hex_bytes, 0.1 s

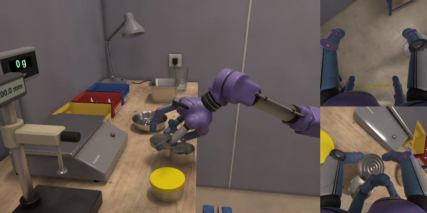R 11 392 718, -70 70 16, 23 0 97, 83, tips 0 -51 179, 45 0 179, -3 52 179, 26 0 113. L 386 176 -144, -30 94 -15, -27 6 96, 195, tips 0 110 179, 110 0 179, 0 -110 179, -110 0 179. Camera 474, 0 37 93, 100 1 0

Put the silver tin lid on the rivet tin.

78D83979F7FC7E980BA678008008008008008008008008008008008007FF7FF800800800800000800800800800800800800800800800800800
